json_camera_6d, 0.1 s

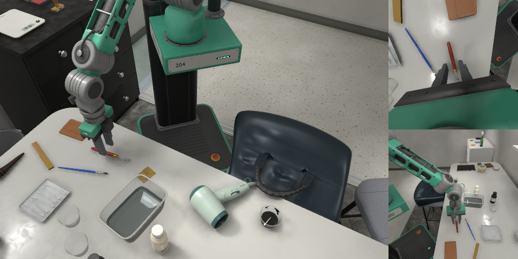R -288 56 1006, 0 65 76, 36 -71 61, 32. Camera 838, 1 -66 -75
{"arm": {"position": [-0.288, 0.056, 1.006], "rotation": [-0.935, -0.271, 0.230, 0.356, -0.705, 0.613], "gripper": 0.032}}

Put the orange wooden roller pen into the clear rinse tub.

{"arm": {"position": [-0.288, 0.068, 1.017], "rotation": [-0.937, -0.263, 0.228, 0.348, -0.703, 0.620], "gripper": 0.022}}
